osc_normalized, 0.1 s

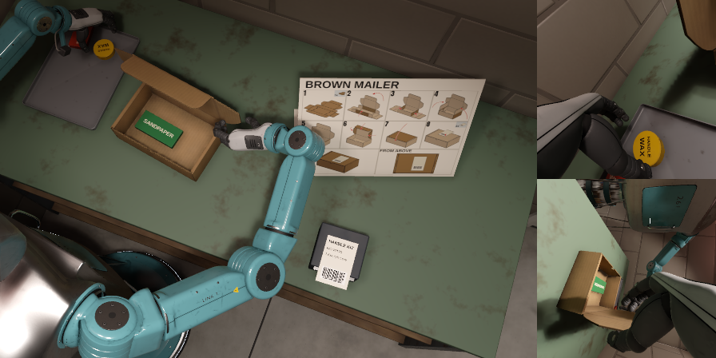R 569 -183 1001, 50 59 -64, -73 68 6, 46, tips 15 16 124, 21 77 125, 4 77 125. L 644 299 888, 0 0 -100, -96 29 0, 76, tips 15 -2 125, 21 -92 125, 4 -92 125. Base. Camera 178 -479 2173, 25 13 -96, 48 -87 0

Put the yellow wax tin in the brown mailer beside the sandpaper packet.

[0.000, 0.000, 0.000, 0.000, 0.000, 0.000, 0.03, 0.000, 0.000, 0.000, 0.000, 0.000, 0.000, 0.000, 0.000, 0.000, -0.006, 0.002, -0.077, 0.000, 0.000, 0.000, -0.57, 0.000, 0.000, 0.000, 0.000, 0.000, 0.000, 0.000, 0.000, 0.000, 0.000, 0.000, 0.000]
